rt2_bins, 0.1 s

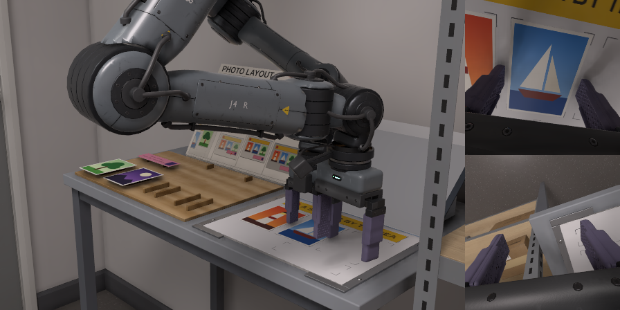R 174 -260 103, 0 0 -100, 0 100 0, 94. L 315 -33 23, 0 0 -100, 15 -99 0, 94. Base. Camera -454 -856 478, 55 79 -27, 82 -57 0

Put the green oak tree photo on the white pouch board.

0 128 128 128 128 128 128 0 127 135 141 128 128 128 1 128 128 128
